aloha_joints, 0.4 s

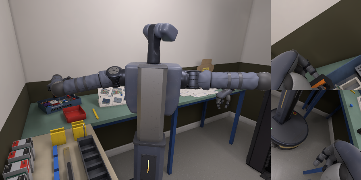R joints 73 105 -84 102 121 -86 -106, 286 -508 90, 3 -12 -99, -15 98 -12, 18, tips 15 24 124, 15 70 125, 7 44 73, -10 40 66, -21 39 60. L joints 122 112 -118 77 54 -41 35, 344 830 102, 20 19 -96, -54 -80 -27, 7, tips 15 -32 124, 15 -62 125, 7 -45 62, -10 -43 56, -22 -42 51. Torso joints 694. Base. Camera -823 -13 547, 94 12 -31, 13 -99 1
[2.137, 1.956, -2.066, 1.339, 0.943, -0.715, 0.616, 0.07, 0.015, -0.032, 0.124, 0.015, -0.062, 0.125, 0.007, -0.045, 0.062, -0.010, -0.043, 0.056, -0.022, -0.042, 0.051, 1.277, 1.828, -1.466, 1.780, 2.118, -1.498, -1.845, 0.19, 0.015, 0.024, 0.124, 0.015, 0.070, 0.125, 0.007, 0.044, 0.073, -0.010, 0.040, 0.066, -0.021, 0.039, 0.060, 0.694, 0.000, 0.000, 0.000]

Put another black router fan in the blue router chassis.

[2.144, 1.954, -2.158, 1.314, 0.923, -0.634, 0.669, 0.00, 0.016, -0.042, 0.121, 0.017, -0.052, 0.122, 0.007, -0.045, 0.062, -0.010, -0.043, 0.056, -0.021, -0.041, 0.051, 1.276, 1.828, -1.468, 1.779, 2.118, -1.495, -1.847, 0.19, 0.016, 0.024, 0.124, 0.015, 0.069, 0.125, 0.007, 0.044, 0.073, -0.010, 0.040, 0.066, -0.022, 0.039, 0.059, 0.695, 0.000, 0.000, 0.000]
